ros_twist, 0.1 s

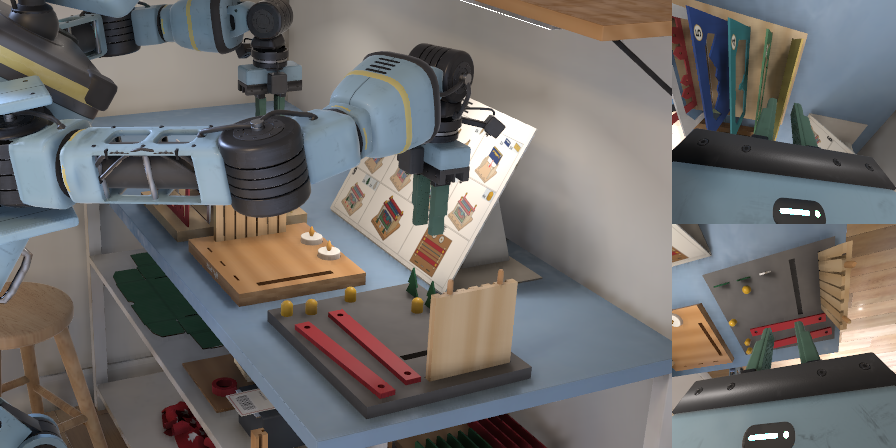R 598 -355 982, -1 0 -100, 9 -100 0, 30. L 590 291 931, 1 0 -100, 100 7 1, 22. Base. Camera -75 -1633 1535, 36 86 -36, 93 -37 3

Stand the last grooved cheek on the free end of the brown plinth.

right_twist: {linear: {x: 0.063, y: -0.235, z: -0.024}, angular: {x: 0.00, y: 0.00, z: 0.00}}
right_gripper: {position: 0.030}
left_twist: {linear: {x: 0.000, y: 0.000, z: 0.000}, angular: {x: 0.00, y: 0.00, z: 0.00}}
left_gripper: {position: 0.022}
cmd_vel: {linear: {x: 0.000, y: 0.000}, angular: {z: 0.00}}
